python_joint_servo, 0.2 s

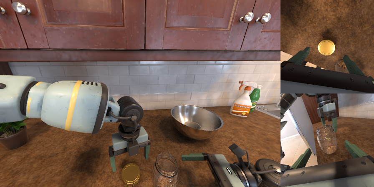R joints 46 80 -33 129 -31 32 -81, 402 -188 989, 25 95 -20, 97 -25 1, 110. L joints 148 8 -116 93 -58 70 87, 472 -2 986, -1 0 -100, 26 -96 0, 110. Torso joints 398. Camera 210 -10 1343, 93 -10 -34, -10 -99 0
right.servo_j([0.797, 1.397, -0.574, 2.254, -0.536, 0.552, -1.409])
right.gripper.move(0.110)
left.servo_j([2.579, 0.133, -2.030, 1.616, -1.018, 1.221, 1.522])
left.gripper.move(0.110)
torso.move(0.398)

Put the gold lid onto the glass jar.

right.servo_j([0.822, 1.375, -0.597, 2.253, -0.578, 0.545, -1.374])
left.servo_j([2.572, 0.135, -2.037, 1.625, -1.028, 1.209, 1.527])
